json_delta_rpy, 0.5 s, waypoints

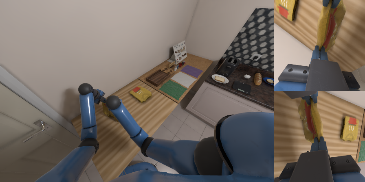R 533 24 230, 48 -1 -88, 68 -62 38, 6. L 617 118 231, 28 -25 -92, -69 62 -38, 6. Base. Camera 108 -20 819, 67 -18 -72, -26 -97 0

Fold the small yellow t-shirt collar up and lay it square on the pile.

{"right": {"position": {"x": -15.9, "y": -23.6, "z": 16.9}, "rotation": {"roll": -4.2, "pitch": -4.7, "yaw": 13.1}, "grip": 0.08}, "left": {"position": {"x": -39.1, "y": -6.3, "z": 16.7}, "rotation": {"roll": -4.2, "pitch": -4.7, "yaw": 12.9}, "grip": 0.04}, "base": {"forward": -0.1, "left": 0.1, "turn_left": 0.0}}
